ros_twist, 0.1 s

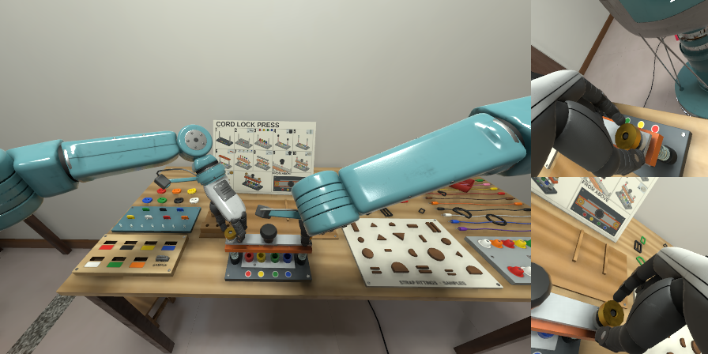R 469 -102 141, 1 1 -100, 92 -40 0, 23, tips 14 20 124, 16 72 125, 7 44 67. L 469 81 140, 0 1 -100, 62 79 1, 23, tips 16 -20 124, 15 -71 125, 7 -44 67. Base. Head 0 35. Camera 199 0 498, 81 0 -58, 0 -100 0

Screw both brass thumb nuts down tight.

right_twist: {linear: {x: 0.001, y: 0.006, z: -0.003}, angular: {x: 0.00, y: 0.00, z: 1.88}}
right_gripper: {position: 0.023}
right_thumb: {thumb_x: 0.004, thumb_y: 0.010, thumb_z: -0.002}
right_index: {index_x: 0.000, index_y: 0.000, index_z: 0.000}
right_middle: {middle_x: 0.004, middle_y: -0.003, middle_z: 0.014}
left_twist: {linear: {x: 0.007, y: 0.003, z: 0.003}, angular: {x: -0.01, y: -0.01, z: 1.86}}
left_gripper: {position: 0.023}
left_thumb: {thumb_x: 0.000, thumb_y: 0.000, thumb_z: 0.000}
left_index: {index_x: 0.000, index_y: 0.000, index_z: 0.000}
left_middle: {middle_x: 0.000, middle_y: 0.003, middle_z: 0.018}
cmd_vel: {linear: {x: 0.000, y: 0.000}, angular: {z: 0.00}}
head: {pan: 0.00, tilt: 0.00}
